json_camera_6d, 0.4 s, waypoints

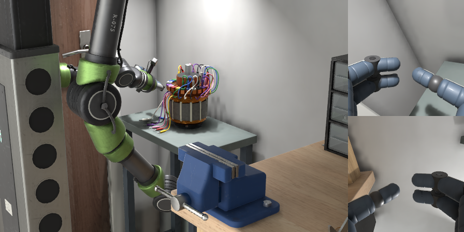R 198 173 1596, 77 -21 60, -64 -24 73, 14, tips 0 -16 130, 12 15 131, -12 15 131. L -88 -139 2084, 10 -17 98, 84 54 1, 14, tips 0 16 130, 12 -15 131, -12 -15 131. Base. Camera 672, -1 -95 -32
{"right": {"position": [0.198, 0.173, 1.596], "rotation": [0.005, 0.947, 0.321, -0.638, -0.244, 0.731], "gripper": 0.014, "thumb": [0.000, -0.016, 0.130], "index": [0.012, 0.015, 0.131], "middle": [-0.012, 0.015, 0.131]}, "left": {"position": [-0.088, -0.139, 2.084], "rotation": [0.532, -0.823, -0.200, 0.840, 0.542, 0.005], "gripper": 0.014, "thumb": [0.000, 0.016, 0.130], "index": [0.012, -0.015, 0.131], "middle": [-0.012, -0.015, 0.131]}, "base": [0.000, 0.000, 0.000]}

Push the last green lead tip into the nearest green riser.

{"right": {"position": [0.198, 0.173, 1.596], "rotation": [0.004, 0.947, 0.320, -0.638, -0.244, 0.731], "gripper": 0.014, "thumb": [0.000, -0.016, 0.130], "index": [0.012, 0.015, 0.131], "middle": [-0.012, 0.015, 0.131]}, "left": {"position": [-0.086, -0.125, 2.094], "rotation": [0.235, -0.942, 0.242, 0.970, 0.241, -0.003], "gripper": 0.014, "thumb": [0.000, 0.017, 0.129], "index": [0.012, -0.015, 0.131], "middle": [-0.012, -0.016, 0.131]}, "base": [0.000, 0.000, 0.000]}
